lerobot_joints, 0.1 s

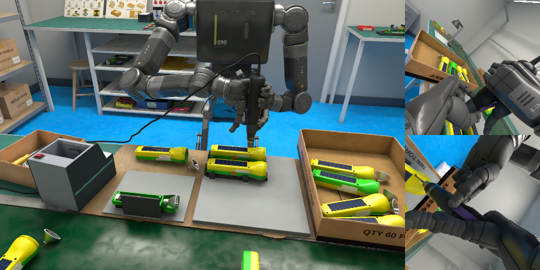R joints 49 24 -59 104 -89 29 50, 467 122 972, 72 69 -8, -70 71 -10, 27, tips 118 -8 37, 20 37 83, 5 31 82, -14 38 82, -27 34 81. L joints 8 13 -59 115 105 87 -18, 418 77 897, 97 -23 -5, -23 -97 1, 20, tips 13 -21 124, 15 -67 125, 6 -45 62, -10 -43 56, -22 -42 51. Torso joints 270. Camera 1252 2 1322, -86 -9 -50, -10 99 1
{"right_j1.pos": 49.2, "right_j2.pos": 23.9, "right_j3.pos": -59.1, "right_j4.pos": 103.8, "right_j5.pos": -88.6, "right_j6.pos": 29.0, "right_j7.pos": 50.3, "right_grip.pos": 28, "right_thumb_x.pos": 117.9, "right_thumb_y.pos": -8.0, "right_thumb_z.pos": 37.4, "right_index_x.pos": 19.9, "right_index_y.pos": 36.7, "right_index_z.pos": 83.2, "right_middle_x.pos": 5.0, "right_middle_y.pos": 31.4, "right_middle_z.pos": 82.2, "right_ring_x.pos": -13.6, "right_ring_y.pos": 38.2, "right_ring_z.pos": 82.1, "right_little_x.pos": -27.0, "right_little_y.pos": 34.1, "right_little_z.pos": 81.3, "left_j1.pos": 8.3, "left_j2.pos": 13.1, "left_j3.pos": -59.0, "left_j4.pos": 115.3, "left_j5.pos": 105.1, "left_j6.pos": 87.2, "left_j7.pos": -17.6, "left_grip.pos": 20, "left_thumb_x.pos": 13.1, "left_thumb_y.pos": -21.4, "left_thumb_z.pos": 123.8, "left_index_x.pos": 15.4, "left_index_y.pos": -66.7, "left_index_z.pos": 124.9, "left_middle_x.pos": 6.5, "left_middle_y.pos": -45.0, "left_middle_z.pos": 62.2, "left_ring_x.pos": -9.9, "left_ring_y.pos": -42.7, "left_ring_z.pos": 55.9, "left_little_x.pos": -21.7, "left_little_y.pos": -41.8, "left_little_z.pos": 50.9, "t1.pos": 269.7}

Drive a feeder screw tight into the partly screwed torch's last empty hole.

{"right_j1.pos": 47.7, "right_j2.pos": 23.8, "right_j3.pos": -58.7, "right_j4.pos": 103.7, "right_j5.pos": -87.1, "right_j6.pos": 28.6, "right_j7.pos": 46.5, "right_grip.pos": 27, "right_thumb_x.pos": 117.7, "right_thumb_y.pos": -8.0, "right_thumb_z.pos": 38.9, "right_index_x.pos": 19.9, "right_index_y.pos": 35.1, "right_index_z.pos": 76.7, "right_middle_x.pos": 5.3, "right_middle_y.pos": 29.8, "right_middle_z.pos": 77.0, "right_ring_x.pos": -13.8, "right_ring_y.pos": 39.2, "right_ring_z.pos": 76.9, "right_little_x.pos": -27.4, "right_little_y.pos": 32.1, "right_little_z.pos": 76.9, "left_j1.pos": 8.4, "left_j2.pos": 13.0, "left_j3.pos": -58.9, "left_j4.pos": 115.5, "left_j5.pos": 105.4, "left_j6.pos": 87.0, "left_j7.pos": -17.8, "left_grip.pos": 6, "left_thumb_x.pos": 15.1, "left_thumb_y.pos": -28.9, "left_thumb_z.pos": 122.3, "left_index_x.pos": 16.4, "left_index_y.pos": -58.2, "left_index_z.pos": 122.9, "left_middle_x.pos": 6.5, "left_middle_y.pos": -45.1, "left_middle_z.pos": 62.1, "left_ring_x.pos": -10.0, "left_ring_y.pos": -43.0, "left_ring_z.pos": 55.8, "left_little_x.pos": -21.0, "left_little_y.pos": -40.9, "left_little_z.pos": 51.5, "t1.pos": 269.4}
